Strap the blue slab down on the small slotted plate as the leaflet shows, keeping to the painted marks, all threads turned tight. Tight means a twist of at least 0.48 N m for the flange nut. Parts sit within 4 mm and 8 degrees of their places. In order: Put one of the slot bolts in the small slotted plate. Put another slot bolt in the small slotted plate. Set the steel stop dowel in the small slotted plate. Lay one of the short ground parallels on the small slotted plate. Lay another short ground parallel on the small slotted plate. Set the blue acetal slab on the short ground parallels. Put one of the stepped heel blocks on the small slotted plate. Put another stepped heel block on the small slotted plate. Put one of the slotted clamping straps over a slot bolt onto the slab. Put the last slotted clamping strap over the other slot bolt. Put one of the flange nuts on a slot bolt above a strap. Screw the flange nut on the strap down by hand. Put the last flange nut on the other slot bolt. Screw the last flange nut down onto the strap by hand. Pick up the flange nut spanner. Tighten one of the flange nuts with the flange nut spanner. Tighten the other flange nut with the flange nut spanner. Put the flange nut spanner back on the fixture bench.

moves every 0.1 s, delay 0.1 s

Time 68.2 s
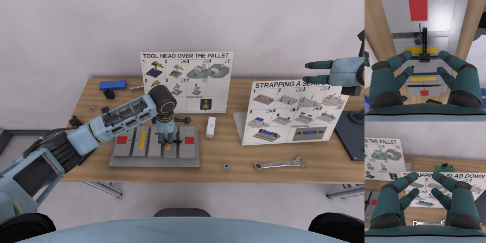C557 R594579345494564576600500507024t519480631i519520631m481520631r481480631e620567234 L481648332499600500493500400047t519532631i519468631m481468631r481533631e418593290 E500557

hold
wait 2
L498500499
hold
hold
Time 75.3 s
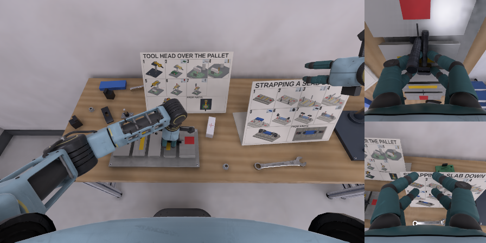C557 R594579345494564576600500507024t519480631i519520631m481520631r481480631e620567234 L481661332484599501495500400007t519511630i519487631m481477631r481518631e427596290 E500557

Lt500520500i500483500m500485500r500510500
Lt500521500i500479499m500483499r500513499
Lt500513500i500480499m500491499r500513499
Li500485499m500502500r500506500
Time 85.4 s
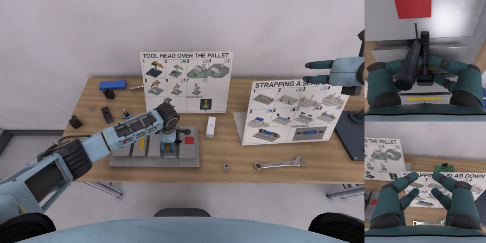C557 R594579345494564576600500507024t519480631i519520631m481520631r481480631e620567234 L481667332494600501492501400006t518511608i519489608m481478609r481522608e423598287 E500557

L499491497
L499491497
L499493497
hold
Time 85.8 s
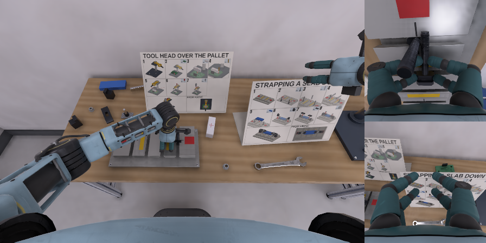C557 R594579345494564576600500507024t519480631i519520631m481520631r481480631e620567234 L481665332494600501492501400006t518511608i519489608m481478609r481522608e422597287 E500557

hold
hold
L499496492
L499493484
L499489473
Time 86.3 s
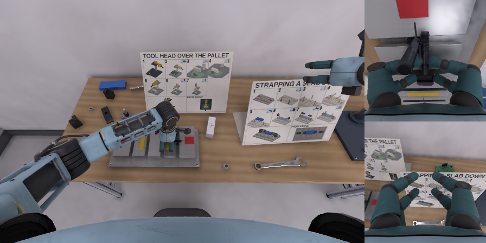C557 R594579345494564576600500507024t519480631i519520631m481520631r481480631e620567234 L481664331494600501492501400006t518511608i519489608m481478609r481522608e421598286 E500557

L499485464
L499483457
L498481455499500499500e480502488
L495481461499498494500e474500486
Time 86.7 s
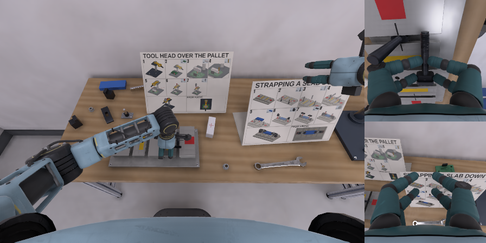C557 R594579345494564576600500507024t519480631i519520631m481520631r481480631e620567234 L481659320495600502492501400006t518511608i519489608m481478609r481522608e415599283 E500557

L491481474500496488500e467496482
L485485498501493480500e460493478
L479489520501490474500e457489476
L475493536502489469500
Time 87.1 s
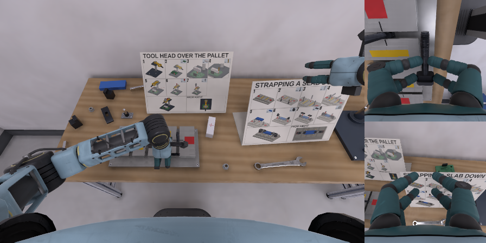C557 R594579345494564576600500507024t519480631i519520631m481520631r481480631e620567234 L478654313509600502497502400006t518511608i519489608m481478609r481522608e403597277 E500557

L473494543503488467500
L471494542504488466500
L469494537505488465500
L466494528507488465500
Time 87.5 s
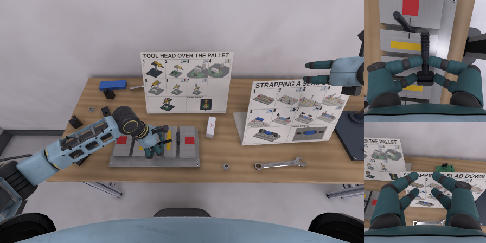C557 R594579345494564576600500507024t519480631i519520631m481520631r481480631e620567234 L471652326543590506511502401006t518511608i519489608m481478609r481522608e392594268 E500557

L462494521508487465500
L459495512509487466500
L456495504510487467500
L453496495512487467500
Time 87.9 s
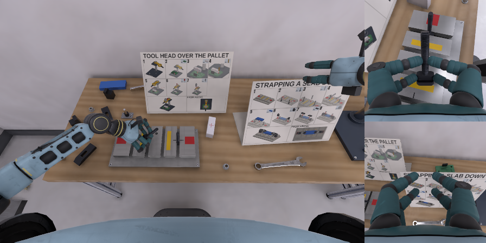C557 R594579345494564576600500507024t519480631i519520631m481520631r481480631e620567234 L461650332572567519524502403006t518511608i519489608m481478609r481522608e385592256 E500557

L451497488513486468500
L449498482513486468500
L450499479513486469500
L454505480512488472500
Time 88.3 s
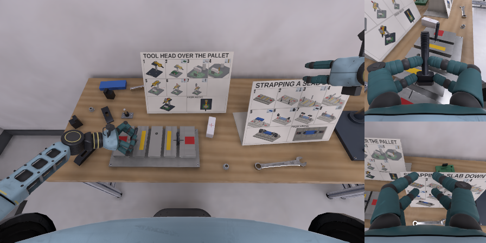C557 R594579345494564576600500507024t519480631i519520631m481520631r481480631e620567234 L446648329586535536538502407006t518511608i519489608m481478609r481522608e386596240 E500557

L462511483511489476500
L475517488508493484500
L487519493504496490500
L495515497502498496500
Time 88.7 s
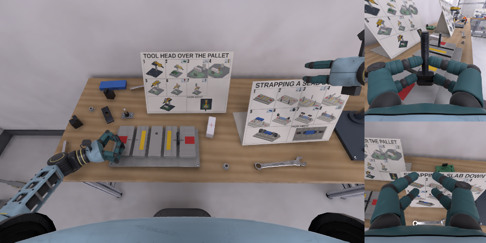C557 R594579346494564576600500507024t519480631i519520631m481520631r481480631e620567235 L435651325588509547548501412006t518511608i519489608m481478609r481522608e394603237 E500557

hold
hold
hold
hold
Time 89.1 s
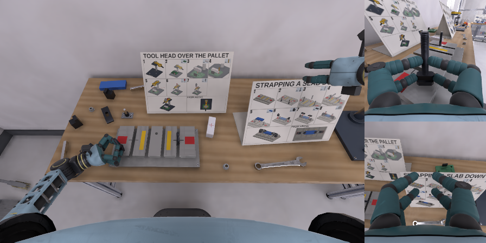C557 R594579345494564576600500507024t519480631i519520631m481520631r481480631e620567234 L434654325587506549549500413006t518511608i519489608m481478609r481522608e396604238 E500557

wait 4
L500500500
hold
hold
L500499499
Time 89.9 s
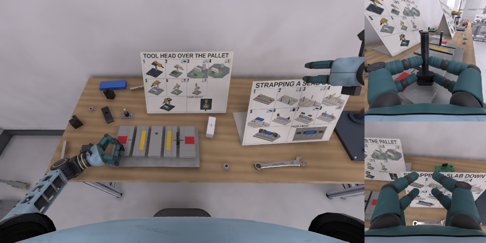C557 R594579345494564576600500507024t519480631i519520631m481520631r481480631e620567234 L434654325587507549549500413006t518511608i519489608m481478609r481522608e396605238 E500557

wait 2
L500503499
L500506499
L500508499
L500508499
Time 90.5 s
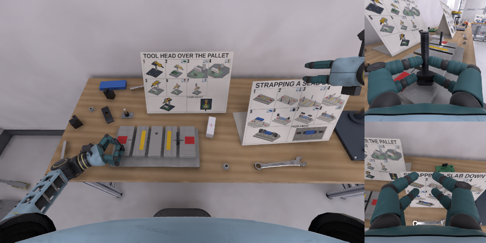C557 R594579345494564576600500507024t519480631i519520631m481520631r481480631e620567234 L434655325587506548549500413006t518511608i519489608m481478609r481522608e397605239 E500557

L500507499
L500506499
hold
hold
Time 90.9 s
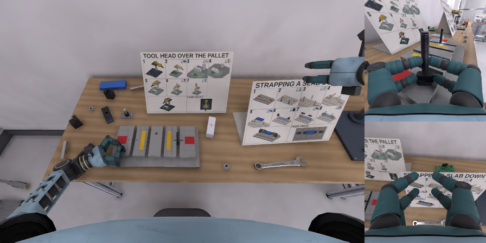C557 R594579345494564576600500507024t519480631i519520631m481520631r481480631e620567234 L434658325587506548549500413006t518511608i519489608m481478609r481522608e398606240 E500557

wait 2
L500500499t500498499i500504498m500505498r500496498
Lt500499499i500501499m500502499r500498499
Lt500501500i500499500m500499500r500501500
Lt500503500i500497500m500497500r500503501
Lt500505500i500495500m500496502r500503502
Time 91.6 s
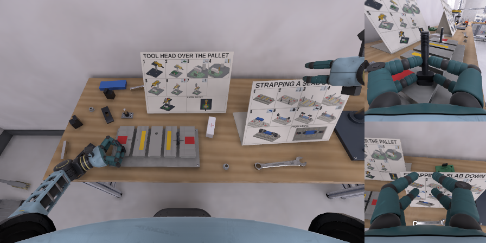C557 R594579345494564576600500507024t519480631i519520631m481520631r481480631e620567234 L434658325587507549549500413008t518512608i519487609m481477609r481523609e398606240 E500557

Lt500517504i500483504m500483512r500517514
Lt500515504i500486504m500488510r500513510
Lt500510503m500497502r500504502
Lm500506495r500494494
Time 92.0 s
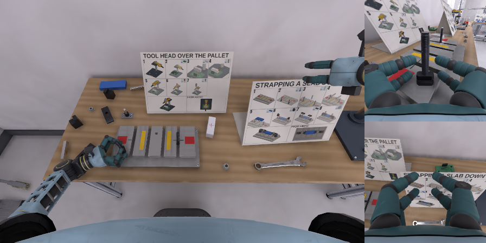C557 R594579345494564576600500507024t519480631i519520631m481520631r481480631e620567234 L434658325587507549549500413037t518527612i519474612m481465618r481536619e398606240 E500557

hold
hold
hold
L496495497
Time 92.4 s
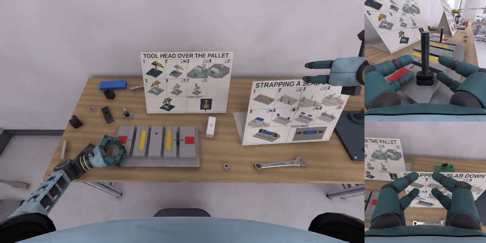C557 R594579345494564576600500507024t519480631i519520631m481520631r481480631e620567234 L434658325587507549549500413040t518528613i519472612m481471613r481529613e398606240 E500557

L491490495
L485483491
L481479489e489491483
L482480488e491491484
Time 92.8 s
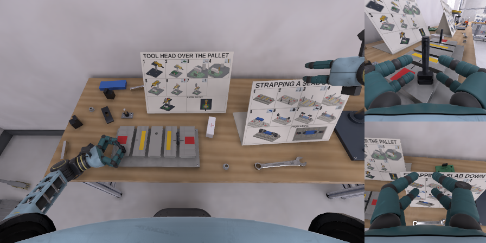C557 R594579345494564576600500507024t519480631i519520631m481520631r481480631e620567234 L431655323587507549549500413040t518528613i519472612m481472613r481529613e395604236 E500557

L485482490
L490488493
hold
hold
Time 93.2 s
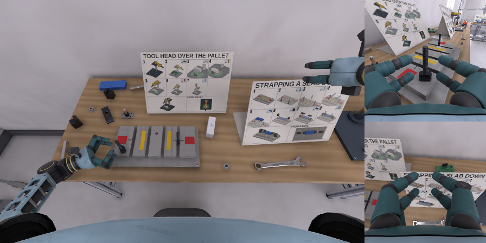C557 R594579346494564576600500507024t519480631i519520631m481520631r481480631e620567235 L427650321587507549549500413040t518528613i519472612m481472613r481529613e393602233 E500557

hold
hold
Lt500502502i500498502m500498502r500502502
Lt500510510i500490510m500490510r500510510
Lt500523517i500476517m500477517r500523517
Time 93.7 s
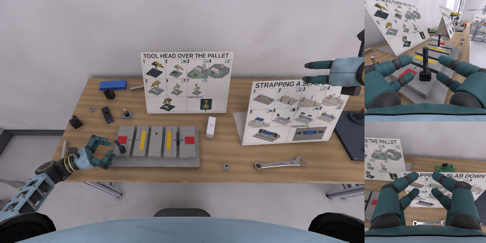C557 R594579346494564576600500507024t519480631i519520631m481520631r481480631e620567234 L426650321587507549549500413043t519530614i519471614m481470614r481530614e393602233 E500557

Lt500530515i500469516m500469515r500531515
Lt500524508i500474509m500474509r500526509
Lt500512502
Lt500506500i500492500m500493500r500507500
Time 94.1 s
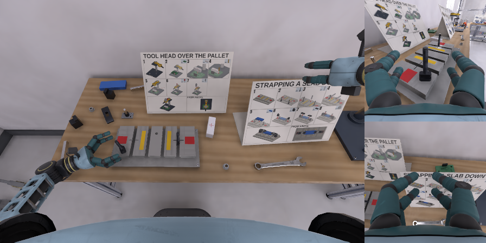C557 R594579346494564576600500507024t519480631i519520631m481520631r481480631e620567234 L426650321587507549549500413107t518562632i519439631m481439631r481561631e393602233 E500557

hold
hold
L500500499499501502500t500488500i500512500m500511500r500488500
L500500499497501505500
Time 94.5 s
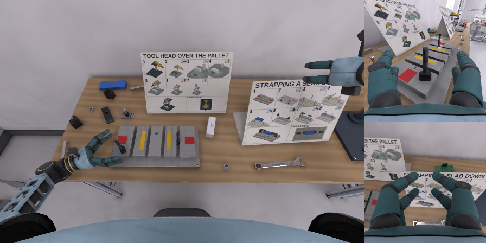C557 R594579346494564576600500507024t519480631i519520631m481520631r481480631e620567234 L426650321587507548549500413110t518563632i519436631m481437632r481563631e393602233 E500557

L500500499495503510500t500490499i500511499m500511499r500489499
L500499499493503513500t500490499i500510499m500510499r500490499
L500499499492504516500t500489500i500511500m500511500r500489500
L500499500491504516500t500488500i500512500m500512500r500487500
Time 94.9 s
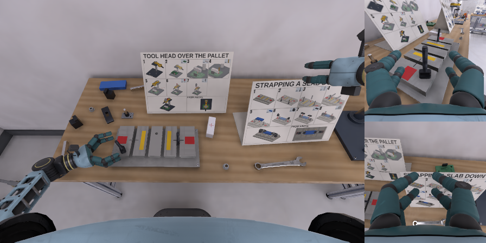C557 R594579346494564576600500507024t519480631i519520631m481520631r481480631e620567234 L426650321587521545546501411080t518547631i519451631m481452631r481548631e388597232 E500557

L500500499493504514500t500488500i500512500m500512500r500487500
L500500499494503511500t500489500i500512500m500512500r500488500
Lt500488500i500512500m500512500r500488500
Lt500488500i500512500m500512500r500488500
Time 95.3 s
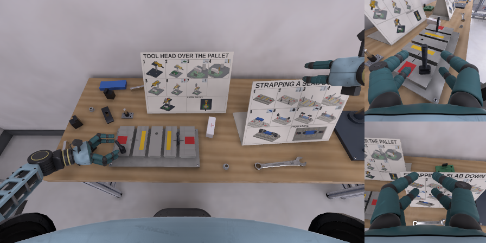C557 R594579346494564576600500507024t519480631i519520631m481520631r481480631e620567234 L426651320584536540542500409051t518533631i519465631m481466631r481533631e383592233 E500557

L500499499t500489500i500512500m500512500r500489500
Lt500494500i500505500m500505500r500495500
Lt500497500i500505500m500505500r500496500
Lt500497499i500505499m500505499r500495499
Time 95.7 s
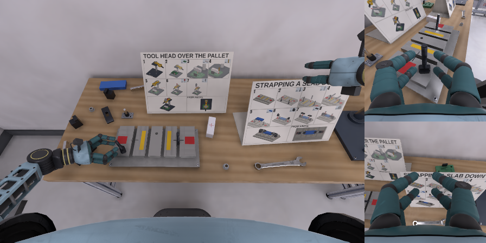C557 R594579345494564576600500507024t519480631i519520631m481520631r481480631e620567234 L426651321584537539542500409032t518523631i519475631m481475631r481524631e383592233 E500557

Lt500499500i500503500m500503500r500498500 B500504500
B499515500
Lt500501500 B499531500
B499544500
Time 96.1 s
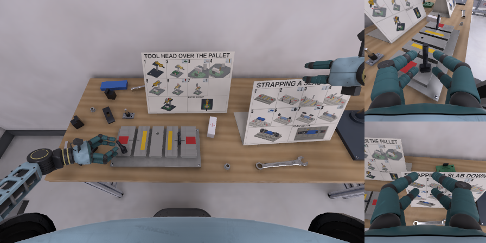C557 R593579345494564576600501507024t519480631i519520631m481520631r481480631e617567234 L425650320584538539542500409028t518522631i519478631m481478631r481522631e380592233 E500557

B498551500
B498551500
B498545500
B499532500
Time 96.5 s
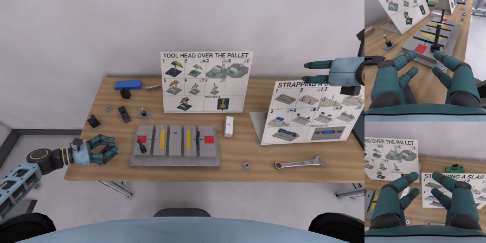C557 R595578345495564576600499507024t519480631i519520631m481520631r481480631e623567234 L427651321584536539542500409028t518522631i519478631m481478631r481522631e385592233 E500557

B499515500
hold
hold
hold
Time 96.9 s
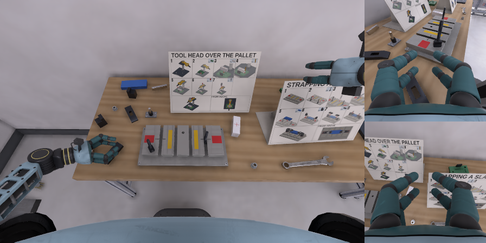C557 R595579346494564576600500507024t519480631i519520631m481520631r481480631e620568234 L427650321584537539542500409028t518522631i519478631m481478631r481522631e383592233 E500557

hold
hold
hold
hold
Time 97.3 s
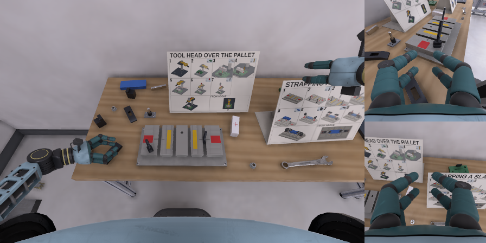C557 R594579345495564576600500507024t519480631i519520631m481520631r481480631e621567234 L427651321584537539542500409028t518522631i519478631m481478631r481522631e384592233 E500557

hold
L505495499499501502500
L510491498498501505500
L518484497496502508500
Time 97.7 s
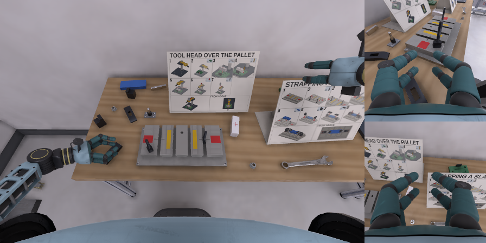C557 R594579345494564576600500507024t519480631i519520631m481520631r481480631e620567234 L427650320584539538542500409028t518522631i519478631m481478631r481522631e382590233 E500557

L526478496495503512500
L534470495494504515500
L541466494493505517500
L543472495493505515500
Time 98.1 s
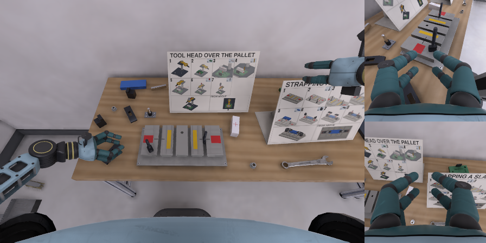C557 R594579346494564576600500507024t519480631i519520631m481520631r481480631e620567235 L437642319578554532538500408028t518522631i519478631m481478631r481522631e374579236 E500557

L540481498494504513500
L530494501
L521502503
L512504502
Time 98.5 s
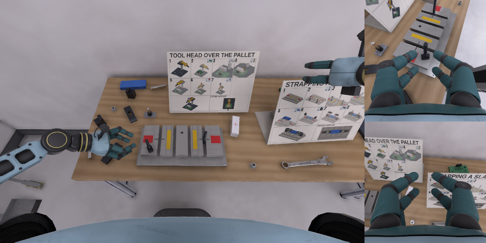C557 R594579345494564576600500507024t519480631i519520631m481520631r481480631e620567234 L448638319572564527535500406028t518522631i519478631m481478631r481522631e372574243 E500557

hold
hold
hold
hold
L504505503500504501500
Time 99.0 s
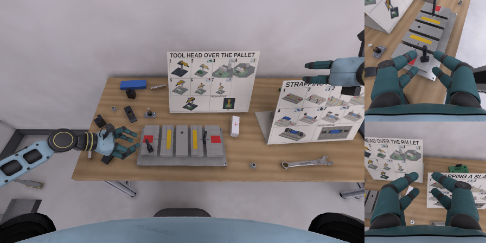C557 R594579345494564576600500507024t519480631i519520631m481520631r481480631e620567234 L450639319572564527535500406028t518522631i519478631m481478631r481522631e373576243 E500557

L510511506500507501500
L518518510500509500500
L524523511500509500500
L526523510
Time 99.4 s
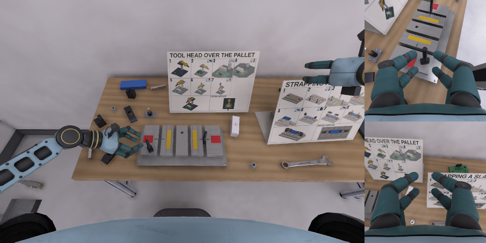C557 R594579345494564576600500507024t519480631i519520631m481520631r481480631e620567234 L454644322574564521527500404028t518522631i519478631m481478631r481522631e378585247 E500557

L525521507
L520517504
L515513503
L509508501
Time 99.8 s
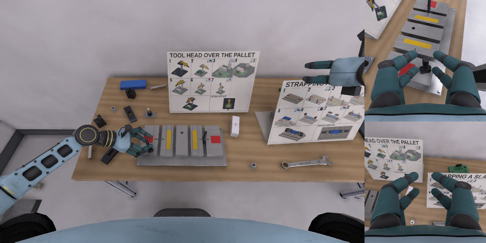C557 R594579345494564576600500507024t519480631i519520631m481520631r481480631e620567234 L461650324574564518524500403028t518522631i519478631m481478631r481522631e384593250 E500557

hold
hold
L500500499
hold
hold
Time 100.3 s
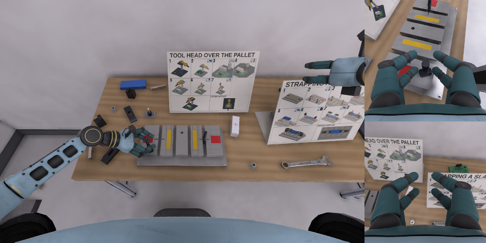C557 R594579345494564576600500507024t519480631i519520631m481520631r481480631e620567234 L463651324574565519524500403028t518522631i519478631m481478631r481522631e385594251 E500557

Lt500495500i500505500m500506500r500495500
hold
Lt500495500i500505500m500506500r500495500
Lt500495500i500505500m500506500r500495500
Lt500495500i500505500m500506500r500495500
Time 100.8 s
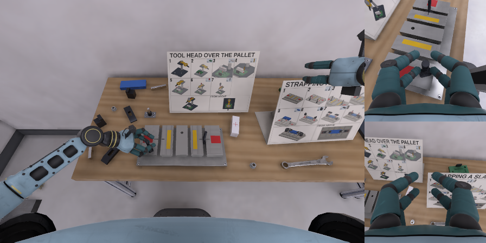C557 R594579345494564576600500507024t519480631i519520631m481520631r481480631e620567234 L463651324574565519525500403016t518516631i519483631m481485631r481517631e385594251 E500557

Lt500495500i500505500m500506500r500495500
Lt500495500i500505500m500506500r500495500
Lt500495500i500505500m500501499r500495500
Lt500495500i500505500m500500499r500500499
